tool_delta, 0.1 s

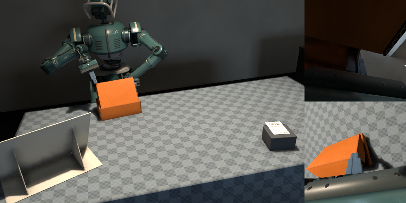R -382 636 1623, 34 87 -37, -93 26 -24, 0. L -160 700 1687, 27 -22 -94, 96 2 27, 3. Base. Camera 853, -3 44 90, 100 6 0

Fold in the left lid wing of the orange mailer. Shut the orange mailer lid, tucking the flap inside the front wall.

R499473535509472503500 L501489497506503497517 B500500500
